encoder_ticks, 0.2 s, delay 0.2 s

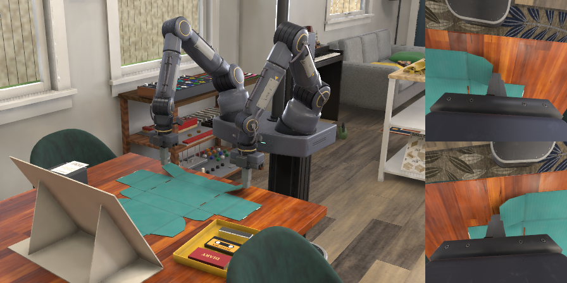R joints -3 48 -7 103 -29 32 21, 448 -205 43, 0 -1 -100, -5 100 -1, 0. L joints -9 48 -9 107 -29 30 32, 430 173 43, 0 1 -100, -5 100 1, 0. Torso joints 510. Base. Camera 1763 1095 734, -74 -60 -31, -63 78 0
2015,2594,1964,3225,1717,2415,2281,0,1946,2598,1945,3269,1718,2386,2410,0,510,0,0,2048

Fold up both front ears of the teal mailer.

2041,2622,1963,3214,1715,2389,2264,0,1970,2625,1940,3264,1712,2353,2397,0,510,0,0,2048
